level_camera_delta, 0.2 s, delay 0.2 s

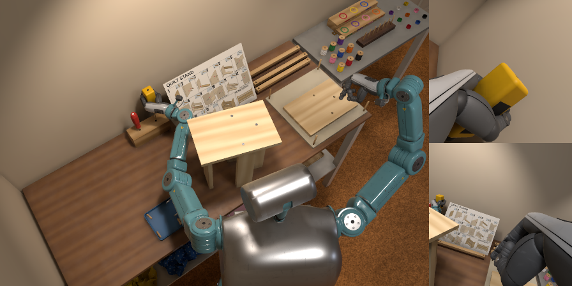R 421 1088 822, -46 89 -1, -40 -20 89, 0, tips 21 44 81, 18 47 124, 6 43 75. L -322 1335 1056, -41 -5 91, 91 -5 41, 0, tips 16 -39 119, 21 -51 121, 5 -43 119. Base. Camera 2397, -2 86 51, 100 2 0

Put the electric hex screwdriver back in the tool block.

R500500500t500500500i499500500m500500500 L501505499500500501500t502480491i498517492m500501499 B500500500
